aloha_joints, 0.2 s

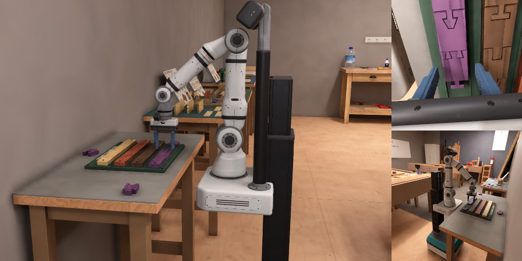R joints -7 -9 141 -1 48 -83, 332 33 55, 0 -1 -100, 100 1 0, 58. Torso joints 388. Base. Camera -129 1768 505, 18 -96 -21, -98 -18 0
[-0.129, -0.153, 2.462, -0.014, 0.836, -1.445, 0.53, 0.388, 0.000, 0.000, 0.000]

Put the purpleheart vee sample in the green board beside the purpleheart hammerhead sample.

[-0.115, -0.086, 2.352, -0.013, 0.877, -1.432, 0.54, 0.388, 0.000, 0.000, 0.000]
